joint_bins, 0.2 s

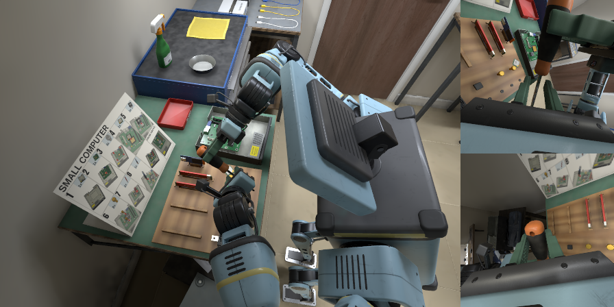R joints 140 31 -79 110 -93 63 89, 507 12 314, 49 57 -66, 15 -80 -58, 33. L joints -17 133 63 124 -40 27 25, 430 32 264, 15 -82 -55, -53 -54 66, 28. Torso joints 380. Base. Camera 365 417 911, 11 -57 -81, -98 -20 0

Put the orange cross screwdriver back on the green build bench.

128 128 128 128 128 128 128 0 135 105 134 127 137 155 117 76 128 128 128 128
